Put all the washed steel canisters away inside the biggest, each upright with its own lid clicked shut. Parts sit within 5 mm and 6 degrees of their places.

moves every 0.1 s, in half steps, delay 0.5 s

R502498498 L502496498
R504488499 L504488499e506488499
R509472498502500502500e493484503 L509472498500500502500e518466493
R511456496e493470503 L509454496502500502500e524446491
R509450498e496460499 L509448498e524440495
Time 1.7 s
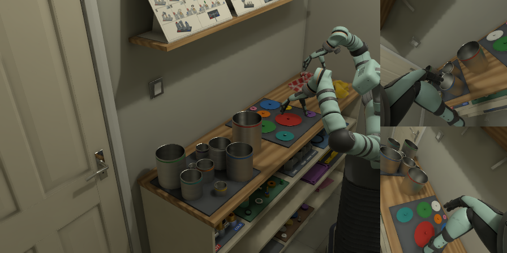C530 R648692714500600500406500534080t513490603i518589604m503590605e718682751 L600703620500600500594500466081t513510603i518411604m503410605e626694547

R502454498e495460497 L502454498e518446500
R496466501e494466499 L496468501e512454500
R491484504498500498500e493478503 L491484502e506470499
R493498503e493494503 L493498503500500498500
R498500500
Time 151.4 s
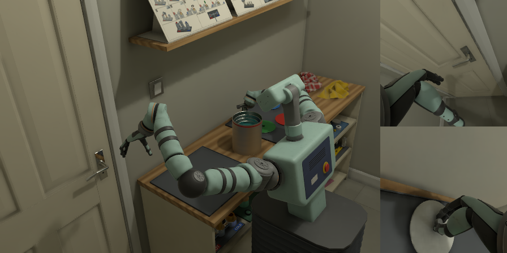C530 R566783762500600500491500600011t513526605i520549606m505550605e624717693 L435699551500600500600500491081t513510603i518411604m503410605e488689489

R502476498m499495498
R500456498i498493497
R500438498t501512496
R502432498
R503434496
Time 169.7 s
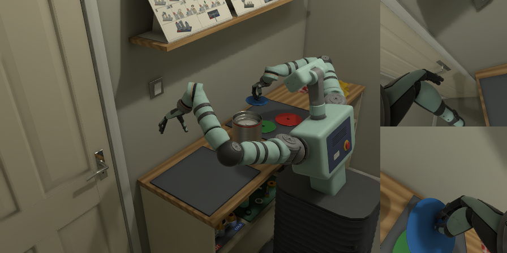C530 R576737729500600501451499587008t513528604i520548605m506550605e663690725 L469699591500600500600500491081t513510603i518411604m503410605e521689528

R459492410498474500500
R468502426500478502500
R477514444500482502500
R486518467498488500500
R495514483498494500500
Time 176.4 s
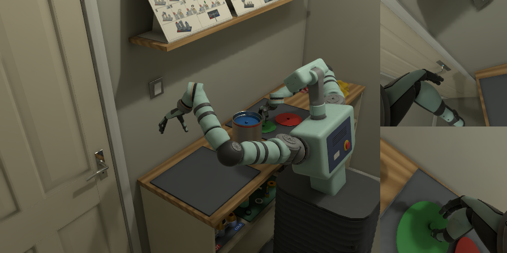C530 R589776736500600500459500591034t513516604i520563605m505563605e667703729 L469699591500600500600500490081t513510603i518411604m503410605e521689528

R500502498t500505500i500496500m500495500
R500508498
R502514498i500496500m500495499
R502516498500500498500t500504500i500496500m500495499
R502514498i500496500m500495500
R502510498t500503500i500496500
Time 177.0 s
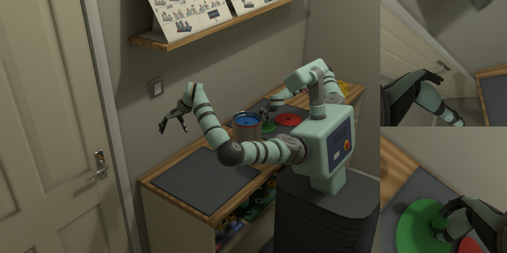C530 R589779736499600500458500591034t513516604i520563605m505563605e667705729 L469699591500600500600500490081t513510603i518411604m503410605e521689528

Rt500503500i500496500m500496500
Rt500503500i500496500m500495500
Rt500504500i500496500
Rt500504500i500496500m500496500
Rt500504500i500496500m500495500
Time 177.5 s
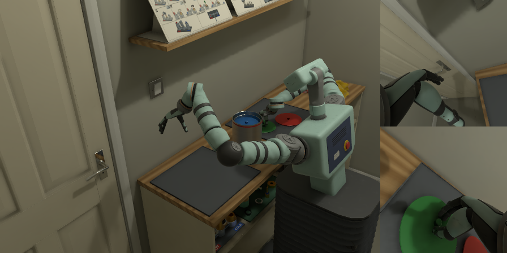C530 R589783736501600500458500591021t513522604i520556605m505555605e665707729 L469699591500600500600500490081t513510603i518411604m503410605e521689528

Rt500504500i500495500m501500500
Rt500501500i499500500m500499500
Rt500506498i499498499m500497498
Rt501512496i498495498m500493497
Rt501510497i499495498m500494497
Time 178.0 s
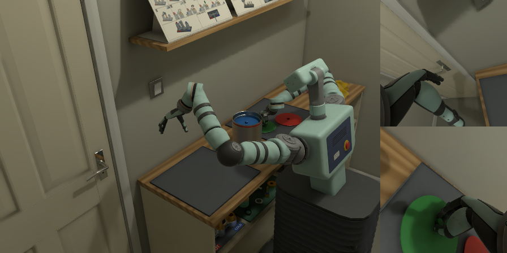C530 R589783736501600500458500591012t513526604i520551605m505550605e665707729 L469699591500600500600500491081t513510603i518411604m503410605e521689528

R500490498t501510497i499494498
R500478498
R500460498m499494498
R499442494t501511497
R495424487500496500500
R490412480500494500500t501512496i499494498
R485404472500492500500t501513496i499493498m500494497
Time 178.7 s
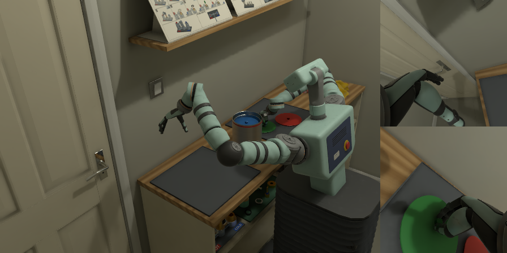C530 R589783736501600500458500591009t513528604i520549605m506549605e665707729 L469699591500600500600500490081t513510603i518411604m503410605e521689528

R480402467500490500500t501514495m500493496
R479400465500490500500
R477402461498490500500
R474406456498488500500m500493497
R472414449500486500500
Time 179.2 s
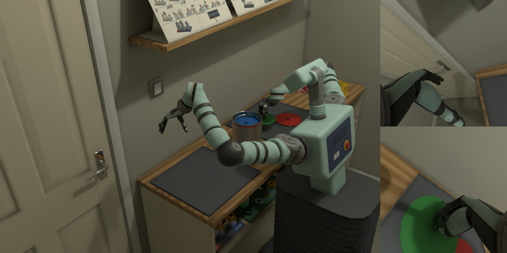C530 R587766733500600500456500590008t513528604i520549605m505548605e668700728 L469699591500600500600500491081t513510603i518411604m503410605e521689528

R462434437500480500500
R452458423500476500500
R448478416500474500500
R446490414500472502500
R450498416500474502500
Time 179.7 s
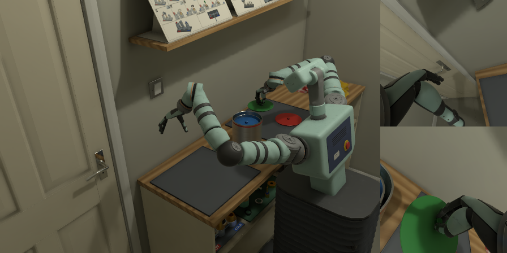C530 R582742724500600500448500585008t513528604i521549605m505548605e665689725 L469699591500600500600500491081t513510603i518411604m503410605e521689528

R453502419500476502500
R462512435498480502500
R473520454498486500500
R485520472500492502500
R495514487500494502500
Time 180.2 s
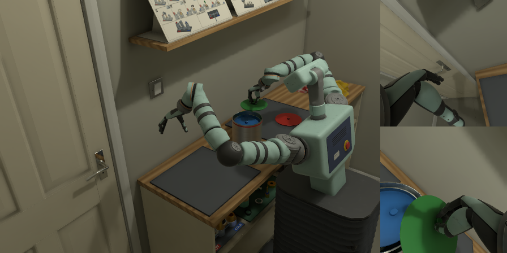C530 R567730702500600501429500571008t513528604i521549605m505548605e650683722 L469699591500600500600500491081t513510603i518411604m503410605e521689528

R501506494
hold
hold
hold
hold
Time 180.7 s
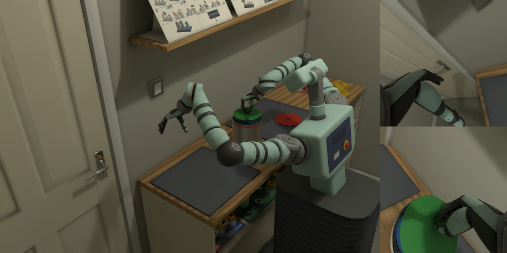C530 R558734686500600501419500559008t513528604i521549605m505548605e635684719 L469699590500600500600500491081t513510603i518411604m503410605e521689528

hold
R505498503
hold
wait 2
R505504503502500502500
R507510506504500503500
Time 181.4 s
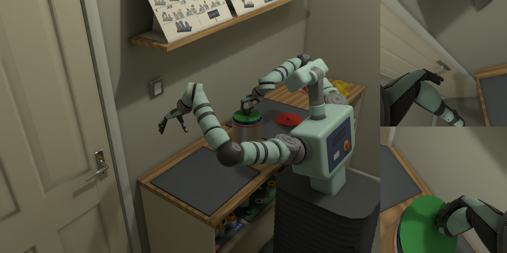C530 R557735685500600500418500557008t513528604i521549605m505548605e635684719 L469699590500600500600500491081t513510603i518411604m503410605e521689528

R507514506504500501500
R505518503
R504520499
R503520496
R502518498
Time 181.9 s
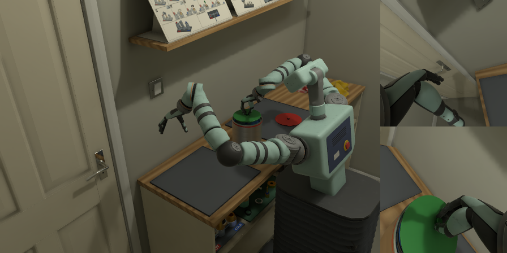C530 R558736686500600501418499557008t513528604i521549605m505548605e635685720 L469699590500600500600500490081t513510603i518411604m503410605e521689528

R502518498
R502516498
R504518501
hold
hold
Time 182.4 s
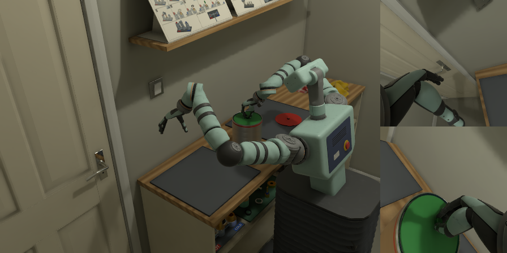C530 R558741686499600502418498557008t513528604i521549605m505548605e634687721 L469699590500600500600500490081t513510603i518411604m503410605e521689528

R504512503
R504508503
R504502503
R504496501
R504492501
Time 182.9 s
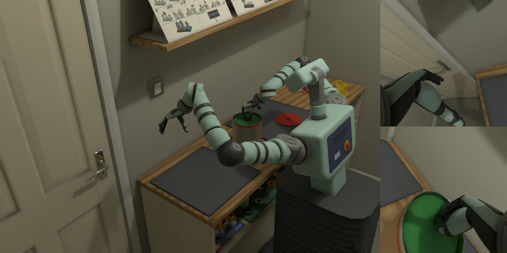C530 R558743686498600503418497557007t513529604i521550605m505548605e634688721 L469699590500600500600500490081t513510603i518411604m503410605e521689528

R504488501
hold
hold
Rt501510497i498494498m500495498
R504486501t500504499i499498499m500498499
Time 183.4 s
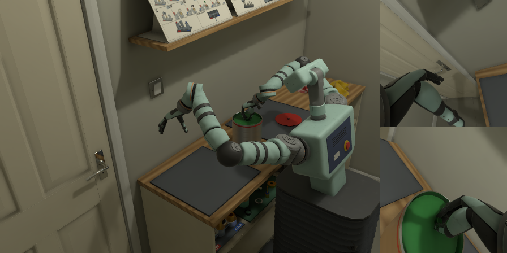C530 R558743686499600502418498557007t513529604i521549605m505548605e634688721 L469699590500600500600500491081t513510603i518411604m503410605e521689528

R504480501t500499500i500501500m500501500
R506472501500502502500t500499500i500501500
R509464506500504500500t500495500i501505500m500505500
R516456513500504500500t500490500i500509500m500511500
R531464527500510500500t500488501i500512500m500514500
R544480544500516500500
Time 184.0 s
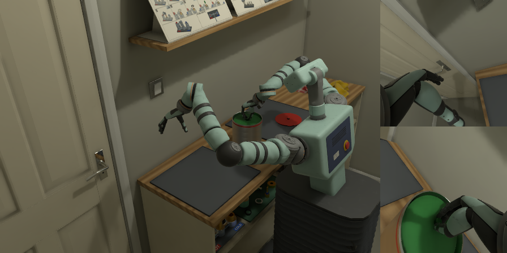C530 R558743686499600502418498557008t513528604i521550606m506548606e634687721 L469699591500600500600500490081t513510603i518411604m503410605e521689528

R553502562500522500500t500495500m500506500
R558522575500526498500i499502500
R557534579498526498500
R557540579498526500500
R560542577500528500500
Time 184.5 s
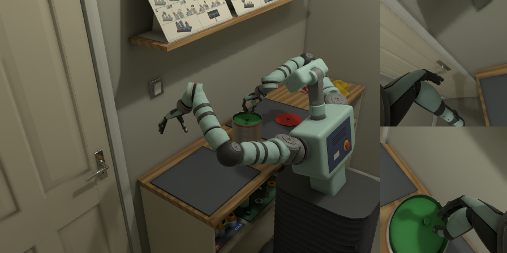C530 R562733690499600502421498561023t513521604i521557605m505557605e640683721 L469699590500600500600500490081t513510603i518411604m503410605e521689528

R563542572500528498500
R566542568500528498500
R568540567502528500500
R573540564500528500500
R576542558500528500500
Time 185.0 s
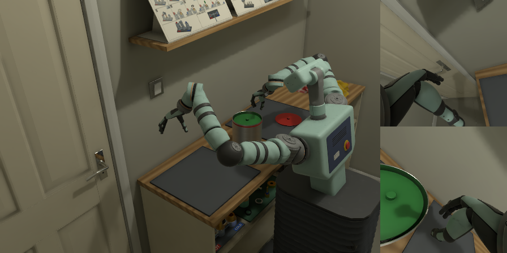C530 R576740710499600501437499578033t513517604i520563606m505563605e659688725 L469699591500600500600500490081t513510603i518411604m503410605e521689528

R579542555500528500500
R581542551500528500500
R584542548500528500500
R583542545500526500500
R577546544500524498500
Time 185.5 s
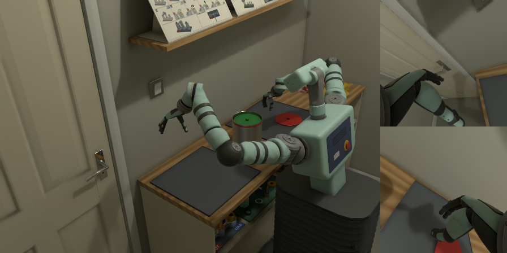C530 R595752729500600501460499592034t513516604i520563606m505563605e676694724 L469699591500600500600500490081t513510603i518411604m503410605e521689528

R567546542500522498500
R550544535500518500500
R534540525500512500500
R519530516502506500500
R511518506502502500500
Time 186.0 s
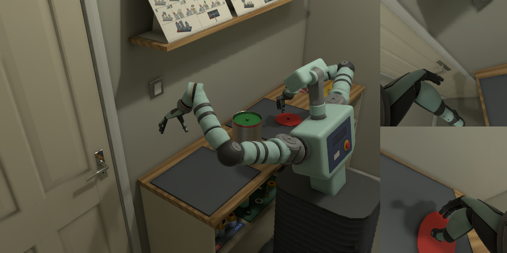C530 R617765744500600500485500599034t513516604i520563606m505563605e692697719 L469699591500600500600500490081t513510603i518411604m503410605e521689528

R506506501
hold
hold
hold
hold
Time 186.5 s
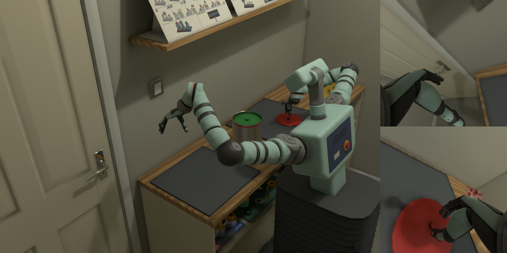C530 R629777753500600500499500600034t513516604i520563606m505563605e696700718 L469699591500600500600500490081t513510603i518411604m503410605e521689528

R500498498
R499496496
hold
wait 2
R500502500t500504501i500495500m500495500
R500508500
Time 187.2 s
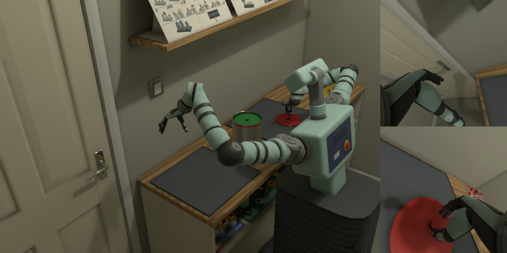C530 R629778753500600500500500600034t513516604i520563606m505563605e696700718 L469699591500600500600500490081t513510603i518411604m503410605e521689528

R500514498t500505500i500494500m500495500
R500518498498500500500t500505500i500494500m500495500
R502514498t499505500i500494500m500495500
R502508498t499504500i500494500m500495500
R500504498t500504500i500494500m500495500
Rt500505500i500494500m500495500
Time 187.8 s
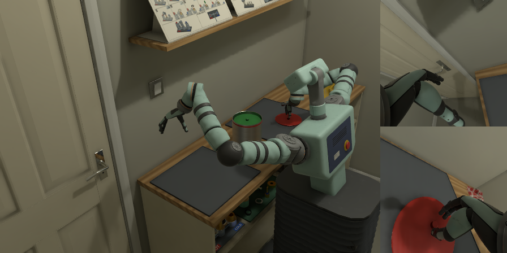C530 R629779753500600500500500600028t513519605i520560606m505559605e695700718 L469699591500600500600500490081t513510603i518411604m503410605e521689528

Rt500505500i500494500m500495500
Rt500505500i500493500m500500499
Rt500505498i500497498m500497498
Rt501511496i499495497m499495497
R502498498t501513495i498494496m499493497
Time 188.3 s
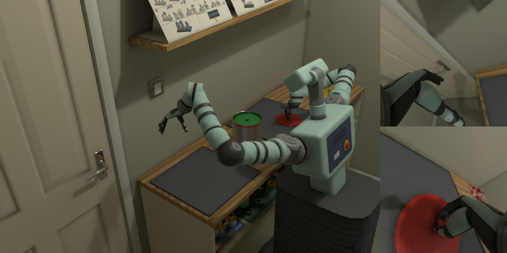C530 R629783753500600499500501600015t513525605i520551606m505553605e693702719 L469699591500600500600500490081t513510603i518411604m503410605e521689528

Rt501511497i499496498m500495499
Rt501510497i499495498m500494498
R502494498i499494498
R500488498
R500478498
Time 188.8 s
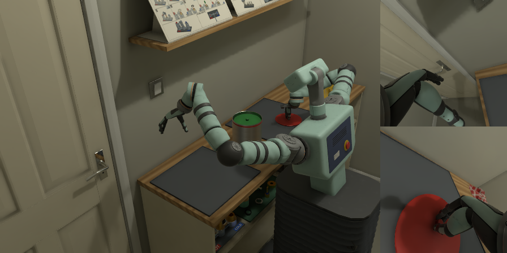C530 R629783753500600499500501600009t513527605i521547606m506551605e693702719 L469699591500600500600500490081t513510603i518411604m503410605e521689528

R498460498t501511496
R493442493500498500500t501512496
R482430480500494500500i498494498m500493497
R467422471500488500500t501513496i498493498
R451424461500482500500t501514495i498493497m500492497
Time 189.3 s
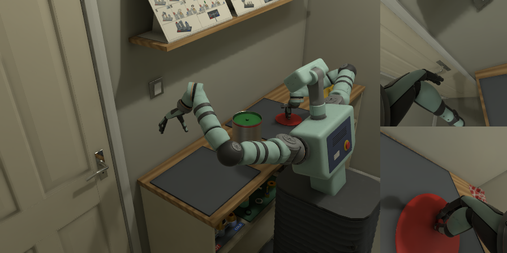C530 R629782753500600499500501600008t513528604i521547605m505550605e694701719 L469699591500600500600500490081t513510603i518411604m503410605e521689528

R434430454500478500500e469484514
R426436454500476500500
R426438454500474500500
R426440452500474500500
R426440450500474502500
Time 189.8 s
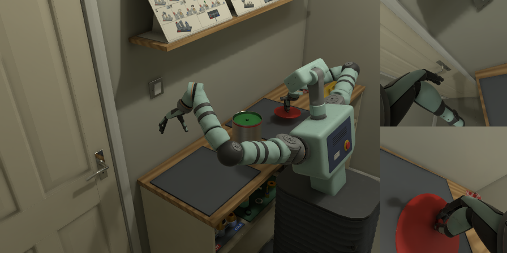C530 R625767749500600499495501600007t513528604i520547605m505550605e696698717 L469699591500600500600500491081t513510603i518411604m503410605e521689528

R429440447500474502500
R432442443500474500500e439474510
R433446437500474500500e436470505
R434450433500472502500
R435462428500472502500
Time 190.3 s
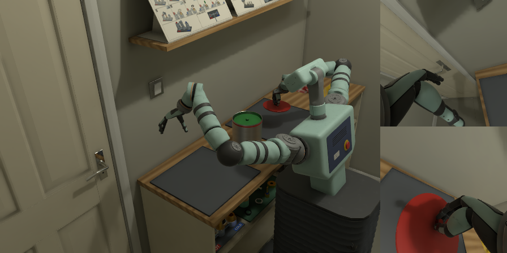C530 R604749736501600500472500596007t513528604i520547605m506550605e685694721 L469699591500600500600500491081t513510603i518411604m503410605e521689528

R437474420500470502500
R440482414498468502500
R442488415498470500500
R439492420500472502500
R441496429500474502500
